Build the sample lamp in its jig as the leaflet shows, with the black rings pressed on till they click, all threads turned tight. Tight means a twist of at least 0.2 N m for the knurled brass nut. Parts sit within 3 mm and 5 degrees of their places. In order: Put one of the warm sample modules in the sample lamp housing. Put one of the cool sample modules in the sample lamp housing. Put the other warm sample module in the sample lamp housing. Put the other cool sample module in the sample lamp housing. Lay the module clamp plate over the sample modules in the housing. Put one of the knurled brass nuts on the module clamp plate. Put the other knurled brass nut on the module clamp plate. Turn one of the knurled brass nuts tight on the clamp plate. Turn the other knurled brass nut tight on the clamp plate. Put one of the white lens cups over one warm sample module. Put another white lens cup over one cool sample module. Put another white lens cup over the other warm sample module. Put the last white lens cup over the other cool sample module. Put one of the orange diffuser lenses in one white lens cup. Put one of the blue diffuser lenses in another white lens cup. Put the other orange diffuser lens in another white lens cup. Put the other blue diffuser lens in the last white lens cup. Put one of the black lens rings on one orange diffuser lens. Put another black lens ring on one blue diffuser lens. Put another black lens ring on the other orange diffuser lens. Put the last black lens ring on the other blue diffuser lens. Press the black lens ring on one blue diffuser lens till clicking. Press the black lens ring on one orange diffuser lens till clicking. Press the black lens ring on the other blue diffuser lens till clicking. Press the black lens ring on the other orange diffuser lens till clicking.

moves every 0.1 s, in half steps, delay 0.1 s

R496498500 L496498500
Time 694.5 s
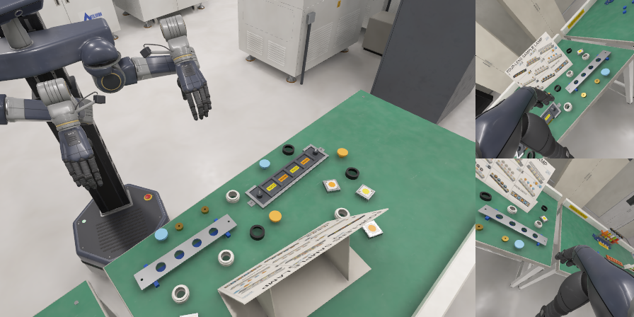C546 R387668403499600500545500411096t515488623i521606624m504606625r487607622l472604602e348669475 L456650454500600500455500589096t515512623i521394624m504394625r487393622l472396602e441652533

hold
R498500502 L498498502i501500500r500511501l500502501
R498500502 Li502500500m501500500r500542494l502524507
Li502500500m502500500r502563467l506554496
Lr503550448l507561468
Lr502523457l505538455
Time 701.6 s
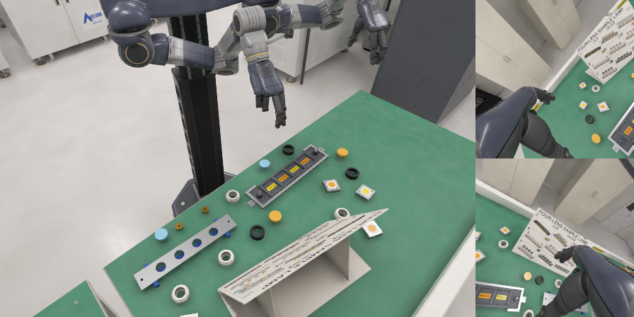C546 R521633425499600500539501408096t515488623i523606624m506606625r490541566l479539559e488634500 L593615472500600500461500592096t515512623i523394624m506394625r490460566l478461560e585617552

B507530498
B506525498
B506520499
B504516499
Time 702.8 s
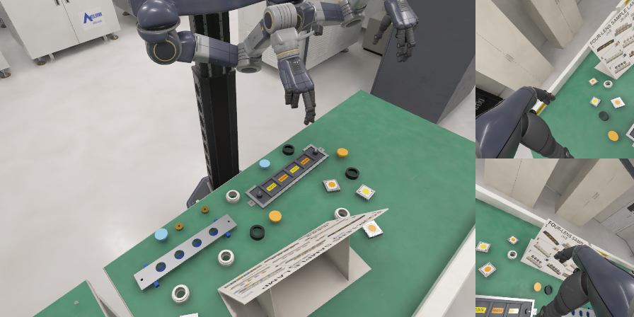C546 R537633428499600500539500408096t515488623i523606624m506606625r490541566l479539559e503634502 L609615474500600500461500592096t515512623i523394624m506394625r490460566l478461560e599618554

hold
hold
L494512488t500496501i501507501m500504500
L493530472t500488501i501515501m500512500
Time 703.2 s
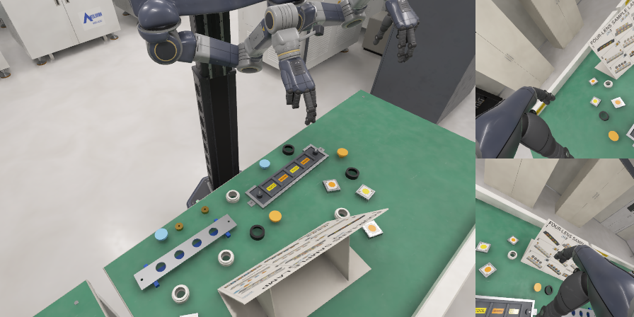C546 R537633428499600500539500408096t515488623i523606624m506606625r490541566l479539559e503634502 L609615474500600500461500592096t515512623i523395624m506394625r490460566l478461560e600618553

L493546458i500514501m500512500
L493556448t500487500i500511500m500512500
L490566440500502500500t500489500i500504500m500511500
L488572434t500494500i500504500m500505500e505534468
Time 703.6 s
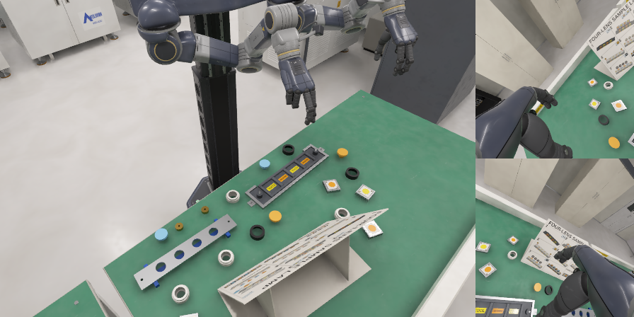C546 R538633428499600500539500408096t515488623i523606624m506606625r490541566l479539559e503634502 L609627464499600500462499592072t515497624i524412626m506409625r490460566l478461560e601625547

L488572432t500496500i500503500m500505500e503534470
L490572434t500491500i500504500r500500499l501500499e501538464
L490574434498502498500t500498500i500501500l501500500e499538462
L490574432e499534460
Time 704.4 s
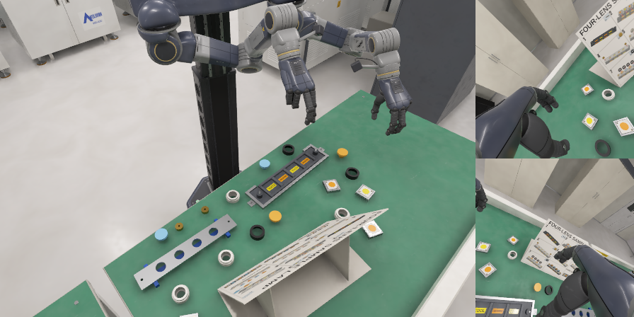C546 R537633428499600500539500408096t515488623i523606624m506606625r490541566l479539559e503634502 L605660433500600500464499593060t515491624i524415626m506415625r490460566l479461559e601639528

L490574434
L492574434e491520450
L492574432500500498500e491516448
L492574432e488518444
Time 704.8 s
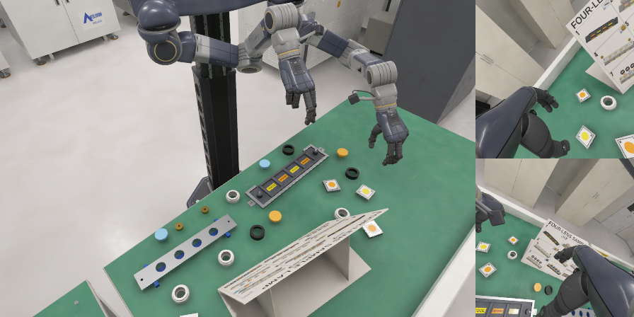C546 R537633428499600500539500408096t515488623i523606624m506606625r490541566l479539559e503634502 L603677418499600501465499594061t515491624i524415626m506415625r490460566l479461559e599644517

L490574432e484520444
L492572432498502500500e482518442
L492574432e480514441
L492572434498500498500e476510437
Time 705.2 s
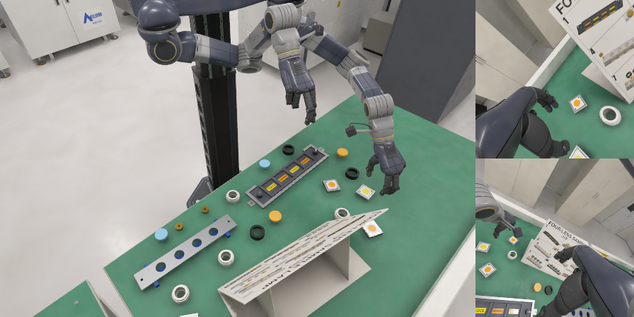C546 R537633428499600500539500408096t515488623i523606624m506606625r490541566l479539559e503634502 L602695403499600501466499594061t515491624i524415626m506415625r490460566l479461559e595648504

L492566440e474508439
L495558446e474506443
L497548456e479502451
L497534466498500500500
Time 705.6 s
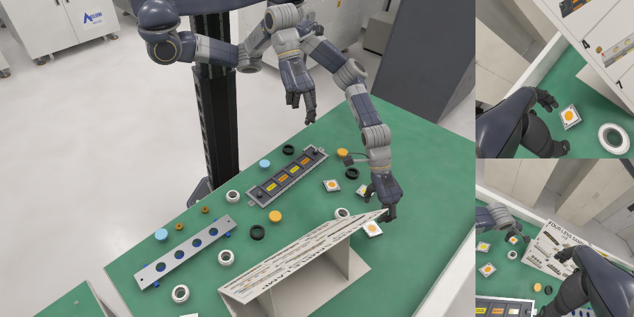C546 R537633428499600500539500408096t515488623i523606624m506606625r490541566l479539559e503634502 L600709389500600501466499594061t515491624i524415626m506415625r490460566l479461559e590649491

L500516482
hold
L498496502
hold
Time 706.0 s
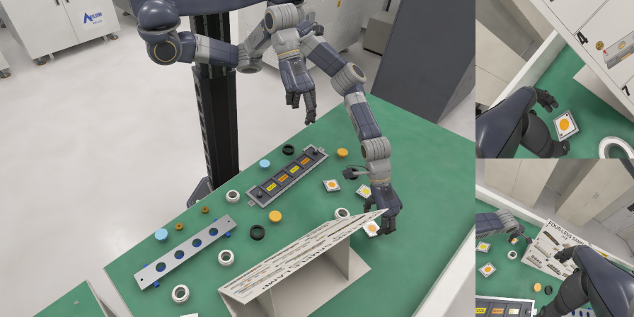C546 R537633428499600500539500408096t515488623i523606624m506606625r490541566l479539559e503634502 L600713386500600500466499594061t515491624i524415626m506415625r490460566l479461559e589649488

hold
hold
L496496500
hold
hold
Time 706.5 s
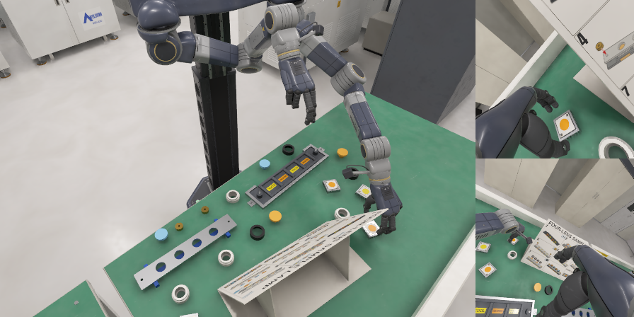C546 R537633428499600500539501408096t515488623i523606624m506606625r490541566l479539559e503634502 L600713386500600500466500594061t515491624i524415626m506415625r490460566l479461559e589649488

hold
L500510498
L502522496
L500530496
L500530498500502498500t500497500i500503500m500503500
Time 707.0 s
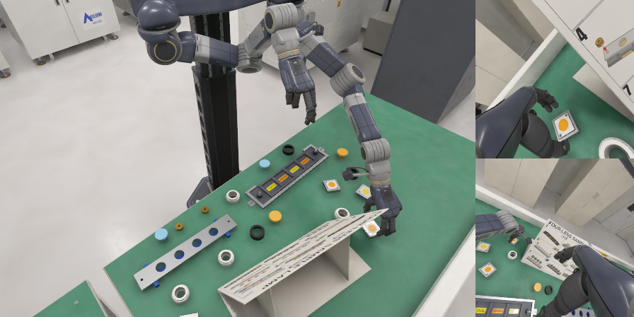C546 R537633428499600500539500408096t515488623i523606624m506606625r490541566l479539559e503634502 L601716385499600500466500594061t515491624i524415626m506415625r490460566l479461559e587650487

L498526502t500494500i500502500
L498518502t500497500i500502500
L496510502t500493500i500503500m500504500l500500499
Lt500501500i500501500m501500500l500500501
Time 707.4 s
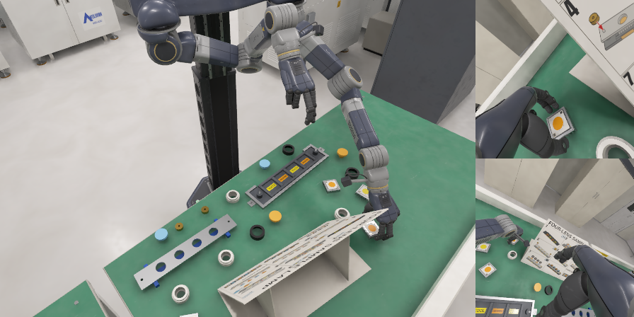C546 R537633428499600500539500408096t515488623i523606624m506606625r490541566l479539559e503634502 L601722385500600500467500594054t515487624i524417626m506418625r490460566l479461559e585651486

L498498502l500500501
Lt500497500i500504500m500504500r500500501
Li500505500
Li500505500m500505500
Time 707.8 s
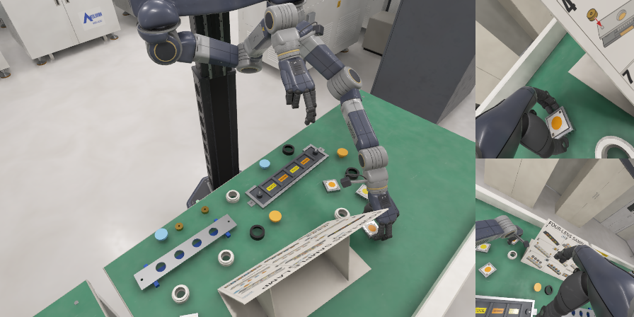C546 R537633428499600500539500408096t515488623i523606624m506606625r490541566l479539559e503634502 L601722385500600500467500594048t515484624i524421626m506422626r490460566l479461560e585651486

Lt500499500i500501500m500501500l500500499
Lt500491499i500504499m500504499r500499498l500500498
Lt501482497i499508499m500508498r500500497l501500497
Lt501477495i499510498m500510497r500500497
Lr500500497l501499497
Lt502478495i499512498m499512497r500500497
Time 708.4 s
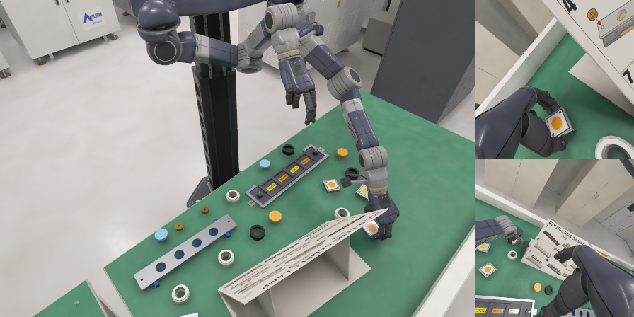C546 R537633428499600500539501408096t515488623i523606624m506606625r490541566l479539559e503634502 L601722385500600500467500594045t515482624i524423625m507423625r490460563l479461557e586651486

Lr500500497l501500498
Lr500500497l500500498
L498494502
L498476502r500499497l500500498
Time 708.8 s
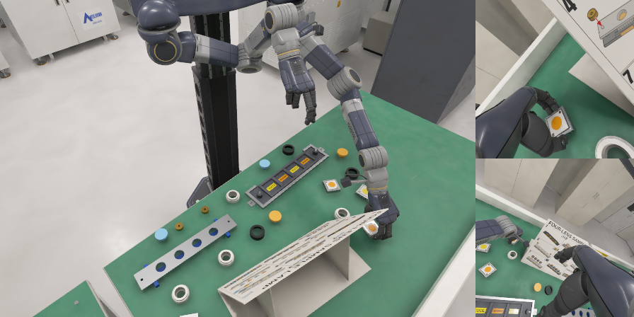C546 R537633428499600500539501408096t515488623i523606624m506606625r490541566l479539559e503634502 L601722385500600500467500594044t515482624i524423625m506423625r490460560l479460554e586651486

L496456502498498500500
L484442510500494500500r500499498l500499498
L471438523500490500500e521492527
L447452543500490500500
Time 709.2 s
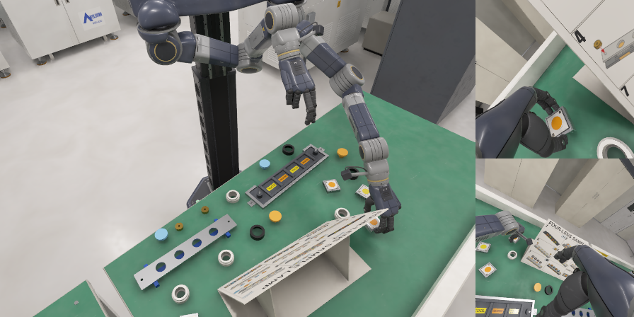C546 R537633428499600500539501408096t515488623i523606624m506606625r490541566l479539559e503634502 L598710387500600499463501593044t515482624i524423625m506423625r490459557l478459552e589650491

L428472560500488500500m500512497r500499499l500499499
L418486568502488500500
L418494568502488500500e483536546
L418498568502488502500t501478495r499499499e479536543
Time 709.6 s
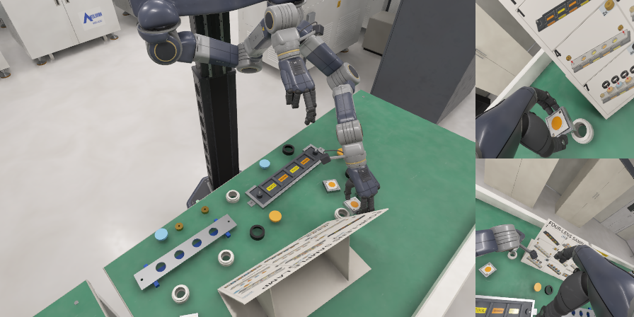C546 R537633428499600500539501408096t515488623i523606624m506606625r490541566l479539559e503634502 L582706401501600499455501589044t516482624i524423625m506423625r490458556l478459551e588658502

L416502568502488502500e473538539
L416506568502488500500e465538537
L416508570502488500500e461538535
L416512570502488500500e459536535
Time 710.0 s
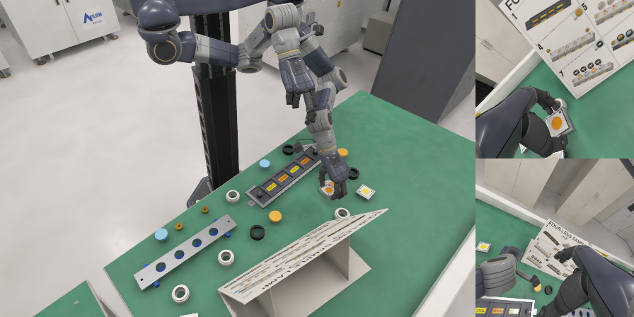C546 R537633428499600500539501408096t515488623i523606624m506606625r490541566l479539559e503634502 L564707416500600499446501584044t515482624i524423625m506423625r490458556l478458551e580666512

L418516568502488500500e457534533
L418518568502488500500e457530531
L418522566502488500500e463524527
L426524560502488500500e471516519
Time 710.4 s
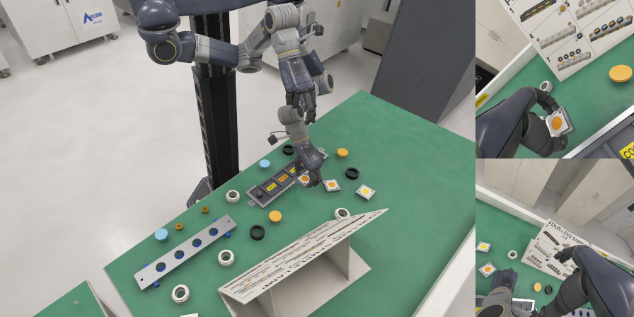C546 R537633428499600500539501408096t515488623i523606624m506606625r490541566l479539559e503634502 L547711431500600499438501579044t515482624i524423625m506423625r490458556l478458551e571673519

L433524554502490500500
L445522546502492500500
L461516533502494500500
L477508519
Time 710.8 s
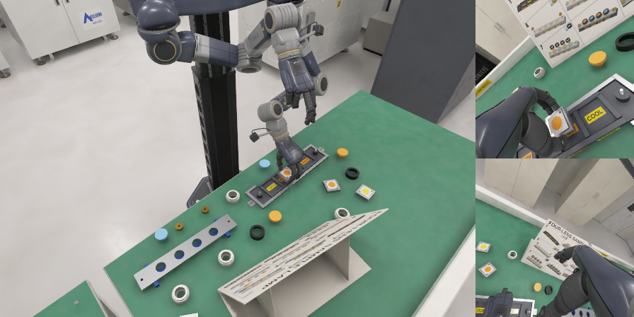C546 R537633428499600500539501408096t515488623i523606624m506606625r490541566l479539559e503634502 L535715441500600500433501574044t515482624i524423625m506423625r490458556l478458551e568674521

hold
hold
hold
hold
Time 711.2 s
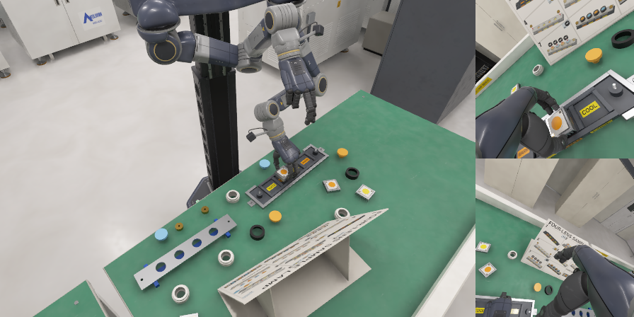C546 R537633428499600500539500408096t515488623i523606624m506606625r490541566l479539559e503634502 L534716442500600500433500574044t515482624i524423625m506423625r490458556l478458551e568674520

hold
L498500502
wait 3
L498502498
L498504498498500500500
L498506498
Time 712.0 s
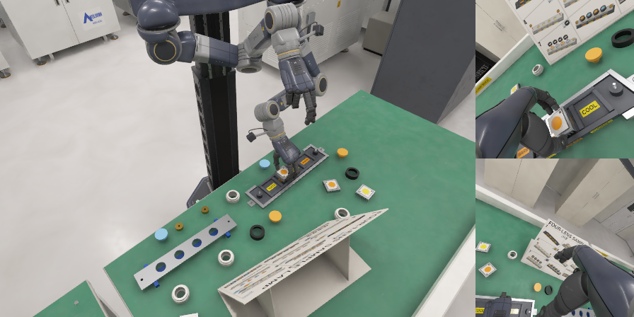C546 R537633428499600500539500408096t515488623i523606624m506606625r490541566l479539559e503634502 L534717441500600500433500574044t515482624i524423625m506423625r490458556l478458551e568674521

L500510500
L498510500
L498510502
L496508502
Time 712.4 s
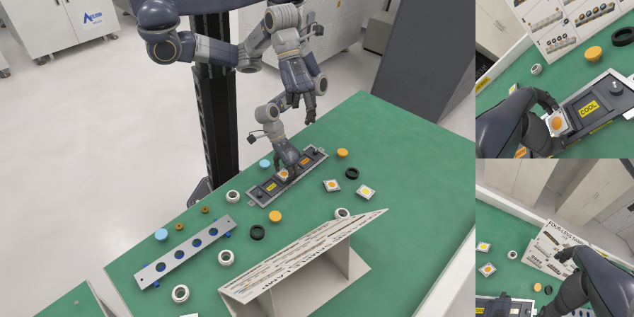C546 R537633428499600500539501408096t515488623i523606624m506606625r490541566l479539559e503634502 L535719441500600499433500574044t515482624i524423625m506423625r490458556l478458551e568674521

L498504500
L498502500
hold
hold
L498498500
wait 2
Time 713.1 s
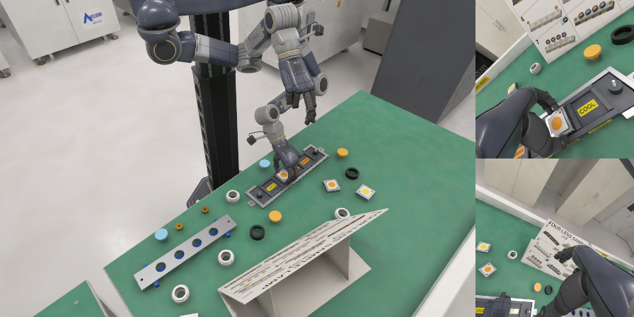C546 R537633427499600500539501408096t515488623i523606624m506606625r490541566l479539559e503634502 L535720441500600500433500574044t515483624i524423625m506423625r490458556l478458551e568674521

hold
L498500502t501487498i499507499m500507498
Lt500498500i500501500m500501500
Lt500501500i500499500m500499500
Lt500502500i500497500m500497500
Lt500503500i500496500m500496500
Lt500503500i500496500m500496500
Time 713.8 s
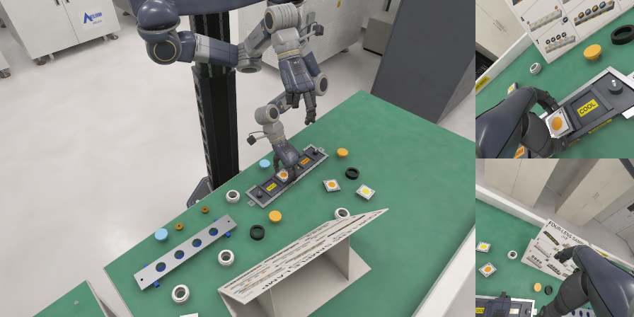C546 R537633428499600500539500408096t515488623i523606624m506606625r490541566l479539559e503634502 L535720441500600499433500574049t515485624i524421625m506421625r490458556l478458551e568674521

Lt500503500i500498500m500496500
Lm500496500
L498492500t500503500i500498500m500495500r500501502l500501502
L498474500500502500500m500495500r500501504l500501503
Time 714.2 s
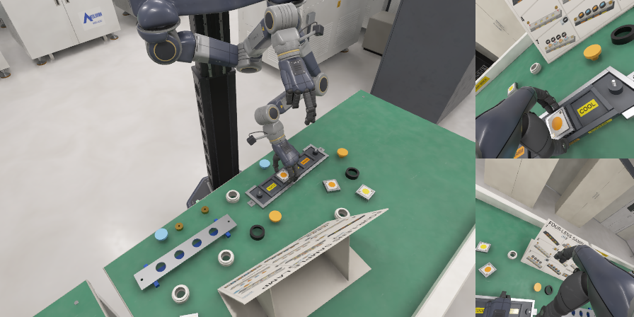C546 R537633428499600500539500408096t515488623i523606624m506606625r490541566l479539559e503634502 L535720441500600499433500574056t515488624i524418625m506417625r490458556l478458551e568674521

L504462500500508500500m500499500r501503505l501503504
L522462495500520500500m500501500r500501506l501501505
L540468491500532500500
L552480489500536500500m500501500r500499503l500500503
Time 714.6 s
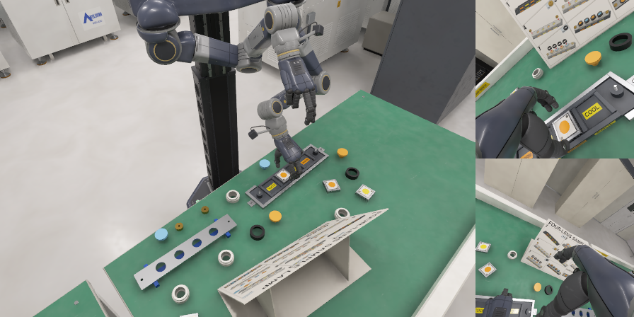C546 R537633428500600500539500408096t515488623i523606624m506606625r490541566l479539559e503634502 L538712440500600499442500581060t515490624i524416625m506415625r490460562l478461556e576669522

L548490489500530500500r500500502e549460525
L524494493500516500500r500500502l500500502e499496530
Le461526533
Lr500500501l501500501e447534531
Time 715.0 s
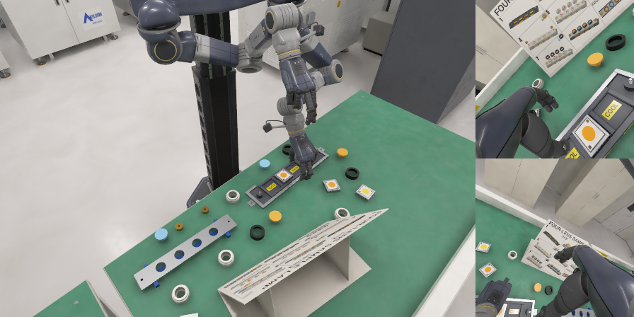C546 R538633428499600500539501408096t515488623i523606624m506606625r490541566l479539559e503634502 L547710438500600500457500590060t515491624i524416625m506415625r490460565l478461559e578667528

Le445532528
Le445528526
L504500500500502500500t500501500i500499500e451524521
L524500495500514500500e487504518
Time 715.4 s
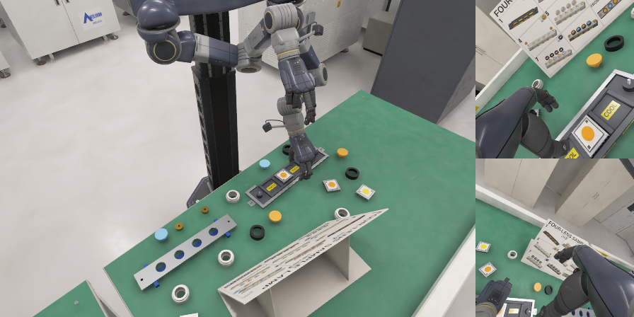C546 R537633428499600500539501408096t515488623i523606624m506606625r490541566l479539559e503634502 L546710438500600500457500590060t515491624i524416625m506415625r490460566l479461560e566673533

L546498489500528500500
L558498486500534500500
L560498486500536500500
L562496484500536500500
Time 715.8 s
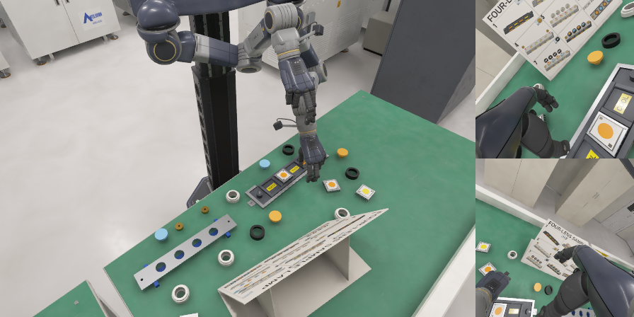C546 R537633428499600500539500408096t515488623i523606624m506606625r490541566l479539559e503634502 L557710436500600500477500597061t515491624i524415625m506415625r490460566l479461560e576667536

L560496484498536500500
L558498484498536500500
L560498486498534500500
L560498486498534500500
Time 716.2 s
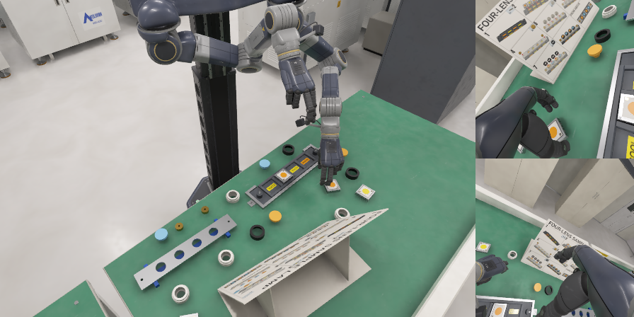C546 R537633428500600500539500408096t515488623i523606624m506606625r490541566l479539559e503634502 L571710432500600500505500600061t515491624i524415625m506415625r490460566l479461560e592653533

L560500486500536500500
L560498484500536500500
L560498484500536500500
L558500486500536500500
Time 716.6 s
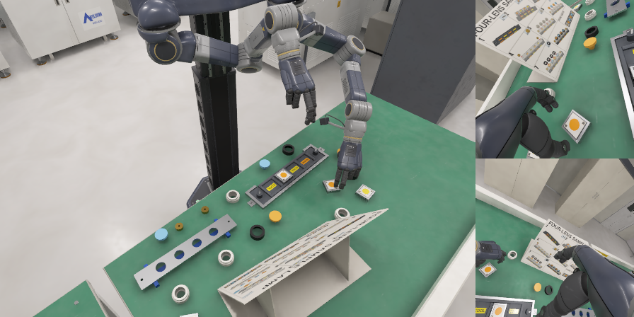C546 R537633428499600500539500408096t515488623i523606624m506606625r490541566l479539559e503634502 L585710428500600500532500595061t515491624i524415625m506415625r490460566l479461560e600643527

L558500486498536500500
L558502486498536500500
L556506484500536500500
L550510487500534500500
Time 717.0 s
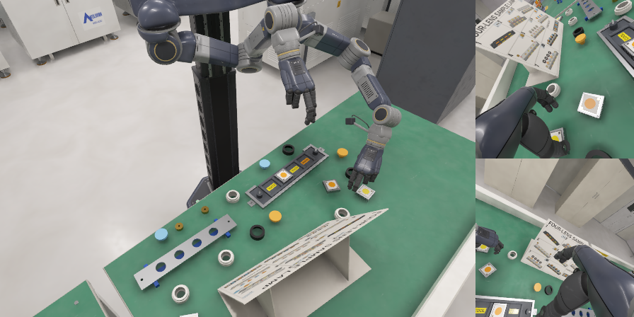C546 R537633428499600500539500408096t515488623i523606624m506606625r490541566l479539559e503634502 L599711425500600500556500583061t515491624i524415625m506415625r490460566l479461560e600643516

L540512491500528500500
L522508495500516498500
L506500500500506498500
hold
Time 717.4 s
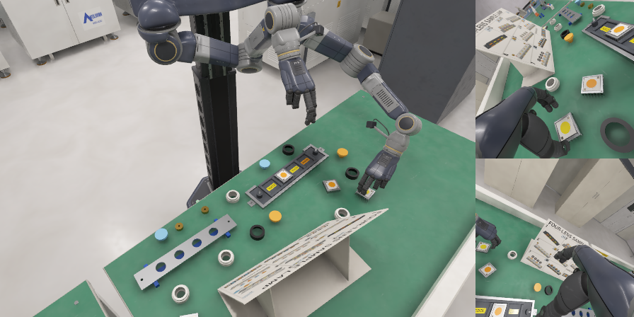C546 R537633427499600500539501408096t515488623i523606624m506606625r490541566l479539559e503634502 L606713422499600500569500572061t515491624i524415625m506415625r490460566l479461560e600642508

hold
L498512502
L498524502
L498528502
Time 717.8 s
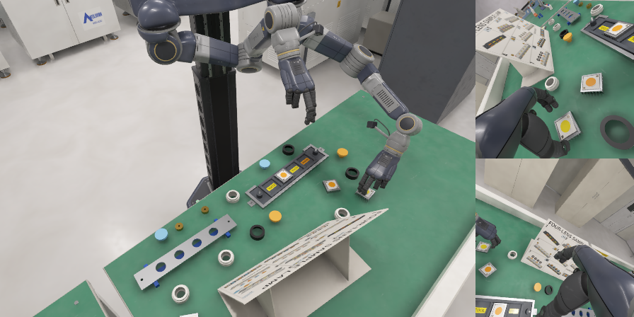C546 R537633428499600500539500408096t515488623i523606624m506606625r490541566l479539559e503634502 L606715423500600500570500572061t515491624i524415625m506415625r490460566l479461560e599644507

L498528502t500497500i500503500m500503500
L498524500t500494500
L498518500t500497500e498500488
Lt500493500i500504500m500503500l500500499e500498494
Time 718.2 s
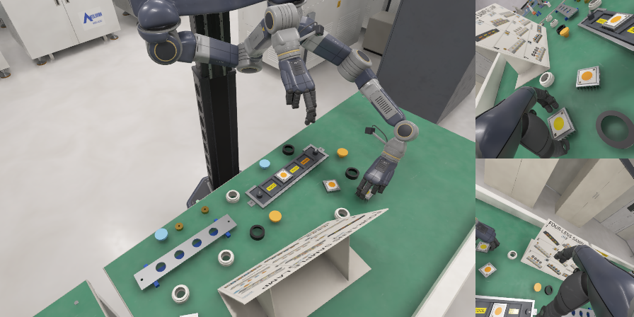C546 R537633428499600500539500408096t515488623i523606624m506606625r490541566l479539559e503634502 L606721423500600500570500572055t515488624i524418625m506418625r490460566l479461560e597645505

Lt500501500i500501500m500501500l499500500
L496498502l500500501
Lt500497500i500504500m500504500l500500501
Li500505500m500505500l501500500
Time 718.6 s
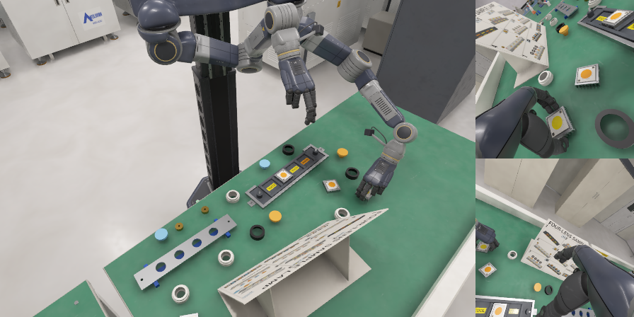C546 R537633428499600500539500408096t515488623i523606624m506606625r490541566l479539559e503634502 L606722423500600500570500572051t515487624i524420625m506420625r490460566l478461560e597645505

Li500505500m500505500
Li500501500m500501500
Lt500489498i499505499m500504499r500500498l500500498
Lt501480497i499509499m500508498r500500497l500500497
Lt501478495i499510498m500510497r500500497l501500497
Lt502478495i499512498m500511497r500500497l501499497
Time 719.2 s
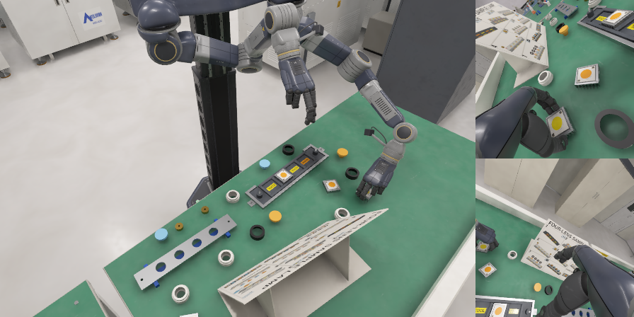C546 R537633428499600500539500408096t515488623i523606624m506606625r490541566l479539559e503634502 L606722423500600500570500572045t515483624i523423625m506423625r490460564l479461558e597645505

Lm499512497r500500497
Lr500500497l500500498
Lr500500497l500500498
hold
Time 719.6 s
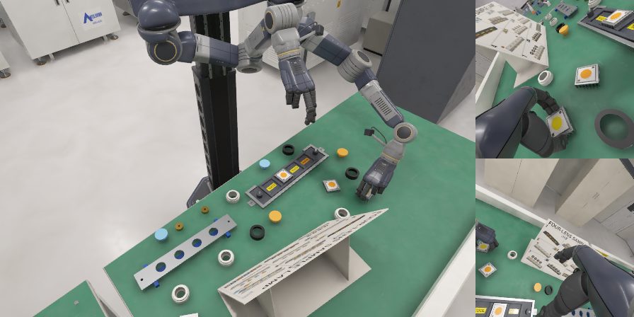C546 R537633428499600500539501408096t515488623i523606624m506606625r490541566l479539559e503634502 L606722423500600500570500572044t515483624i523423625m506423625r490460559l479460554e597645505

Lr500499497l500499498
hold
L498496500
Lr500499499l500499499
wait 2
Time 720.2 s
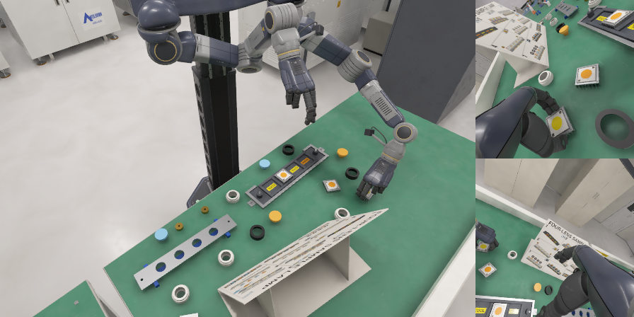C546 R537633428499600500539501408096t515488623i523606624m506606625r490541566l479539559e503634502 L606722423500600500570500572044t515483624i523423625m506423625r490458557l478459552e597645505

L496484502r499499499l500499499
L496470502
L498460502
L498456502
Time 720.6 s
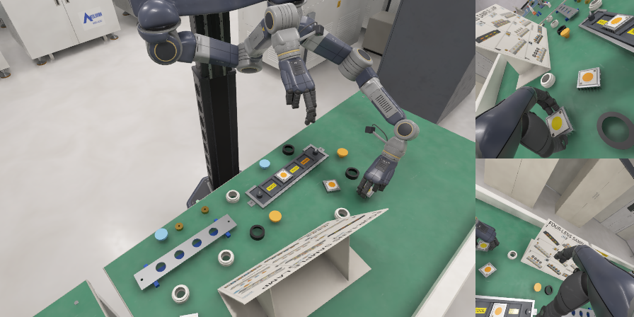C546 R537633428499600500539501408096t515488623i523606624m506606625r490541566l479539559e503634502 L606717423500600500570500572044t515483624i523423625m506423625r490458556l478458551e599644507

L498460502
L498468502
L498482500
L496492500
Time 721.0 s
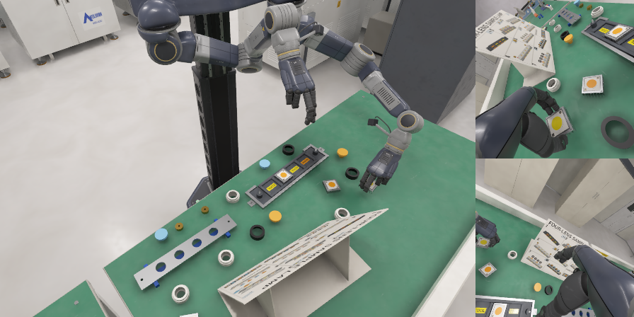C546 R537633428499600500539500408096t515488623i523606624m506606625r490541566l479539559e503634502 L607710423500600500570500572044t515483624i523423625m506423625r490458556l478458551e600641509

hold
hold
Lt500478495m500511497r500499500 B500499501
B499495509
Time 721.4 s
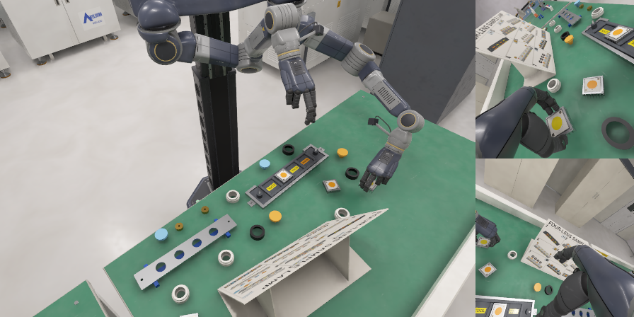C546 R537633428499600500539501408096t515488623i523606624m506606625r490541566l479539559e503634502 L606710423500600500569500572044t515483624i523423625m506423625r490458556l478458551e600641509

B497486525
B495476542
B493469554
B493464562
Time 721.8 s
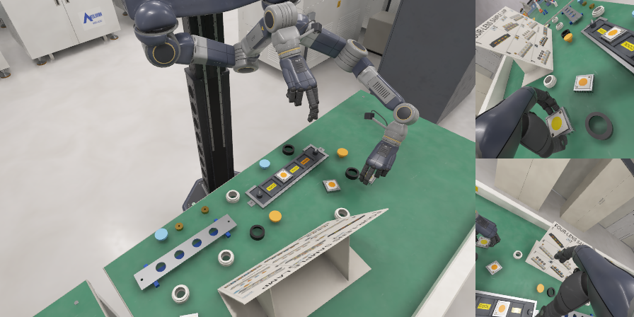C546 R538633433499600500549501413096t515488623i523606624m506606625r490541566l479539559e495634503 L607710437500600500561500579044t514483624i523423625m506423625r490457556l478458551e591641522

B493463564
B493465561
Lt502478495 B494471552
B496478539
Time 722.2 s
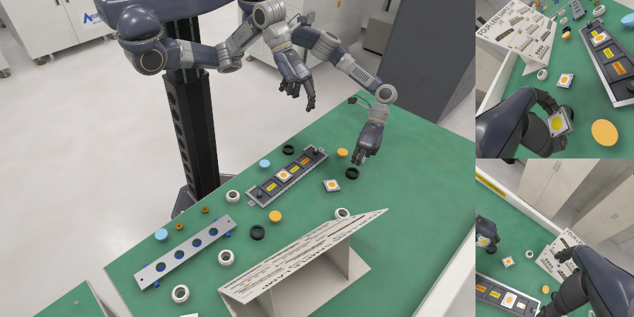C546 R537633442500600500564500423096t515488623i523606624m506606625r490541566l479539559e482634503 L604710458500600500545500589044t514483624i523423625m506423625r490457556l478458551e573641538

B498488522
hold
hold
L500500502
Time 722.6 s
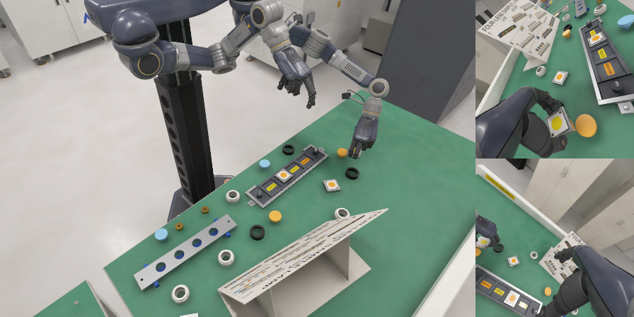C546 R537633444499600500567501426096t515488623i523606624m506606625r490541566l479539559e480634502 L604710462500600500542500591044t514483624i523423625m506423625r490457556l478458551e569641541

hold
hold
hold
hold
